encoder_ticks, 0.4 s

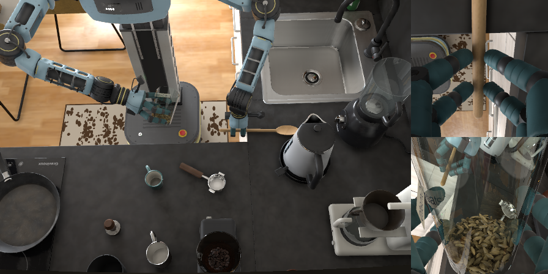R joints 88 26 -111 102 130 -1 8, 464 141 187, 19 91 -36, 84 3 54, 62, tips 19 -38 131, 19 40 131, -19 40 131, -19 -38 131. L joints 89 68 -117 93 -92 62 23, 455 393 16, 0 1 -100, 100 -4 0, 9, tips 18 12 131, 19 -14 132, -19 -14 131, -19 12 131. Torso joints 812. Camera 1122 309 1360, -43 -3 -90, 1 100 -3
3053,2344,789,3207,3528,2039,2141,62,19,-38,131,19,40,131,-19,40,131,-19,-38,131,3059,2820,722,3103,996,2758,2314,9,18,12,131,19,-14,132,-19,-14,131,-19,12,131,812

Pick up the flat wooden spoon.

3055,2344,788,3208,3529,2039,2142,48,19,-19,128,19,14,126,-19,13,126,-19,-10,125,3059,2819,722,3103,997,2758,2314,25,18,20,131,19,-20,131,-19,-20,131,-19,21,131,812
